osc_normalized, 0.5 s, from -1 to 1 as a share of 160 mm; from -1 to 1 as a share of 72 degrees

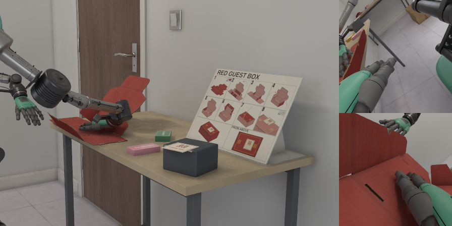R 516 -75 706, -3 31 -95, -14 94 31, 30, tips 55 104 74, 27 144 95, -1 154 101, -17 146 97, -40 123 85. L 339 247 735, 0 -13 -99, -3 99 -13, 30, tips 56 -104 74, 26 -143 97, 5 -153 102, -17 -140 104, -39 -123 85. Base. Camera -250 -1623 1146, 58 80 -18, 81 -59 1

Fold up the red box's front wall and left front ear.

[0.000, 0.000, 0.000, 0.000, 0.000, 0.000, 0.69, 0.000, 0.000, 0.000, -0.002, -0.006, 0.010, 0.022, -0.012, 0.002, -0.004, 0.001, -0.002, 0.000, 0.000, 0.000, -0.003, 0.015, -0.003, 0.000, 0.000, 0.000, 0.38, 0.000, 0.000, 0.000, 0.000, 0.000, 0.000, 0.000, 0.000, 0.000, 0.000, 0.000, 0.000, 0.000, 0.000, 0.000, 0.000, 0.000, 0.000]
